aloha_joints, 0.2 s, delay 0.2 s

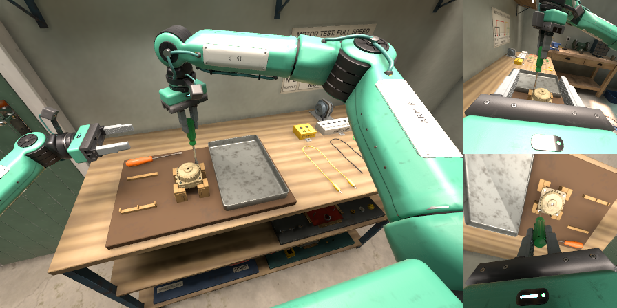R joints 106 18 -94 85 -75 93 -140, 613 -24 265, 1 0 -100, -45 90 -1, 21. L joints 52 48 -47 93 148 -58 104, 619 152 259, 0 -100 2, -100 0 0, 75. Torso joints 586. Base. Camera 137 -20 583, 71 -19 -68, -26 -97 0
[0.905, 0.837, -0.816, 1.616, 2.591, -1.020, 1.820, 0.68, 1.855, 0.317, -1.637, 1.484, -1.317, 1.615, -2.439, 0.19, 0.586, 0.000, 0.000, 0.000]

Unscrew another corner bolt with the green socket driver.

[0.906, 0.837, -0.816, 1.616, 2.591, -1.020, 1.822, 0.68, 1.892, 0.310, -1.654, 1.469, -1.280, 1.615, -2.143, 0.00, 0.585, 0.000, 0.000, 0.000]
